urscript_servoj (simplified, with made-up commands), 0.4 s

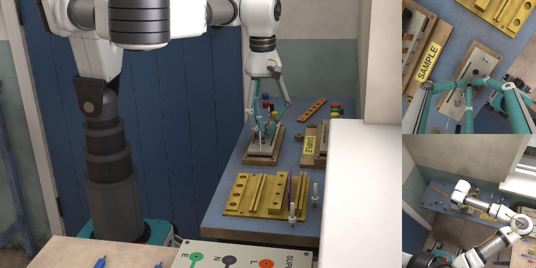R joints 103 47 -103 128 89 -81 -100, 493 -134 48, 0 0 -100, -100 0 0, 8, tips 0 -9 199, 9 5 200, -9 5 201. Torso joints 281. Base. Camera 668 -1287 569, -25 88 -41, 97 25 -7
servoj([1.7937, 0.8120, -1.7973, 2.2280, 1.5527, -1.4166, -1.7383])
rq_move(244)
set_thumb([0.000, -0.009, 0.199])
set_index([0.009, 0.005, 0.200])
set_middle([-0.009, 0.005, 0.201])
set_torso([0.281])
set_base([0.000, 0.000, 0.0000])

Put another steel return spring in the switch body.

servoj([1.7926, 0.8138, -1.7970, 2.2357, 1.5495, -1.4173, -1.7318])
rq_move(255)
set_thumb([0.000, 0.002, 0.195])
set_index([-0.001, -0.001, 0.196])
set_middle([0.007, -0.006, 0.193])
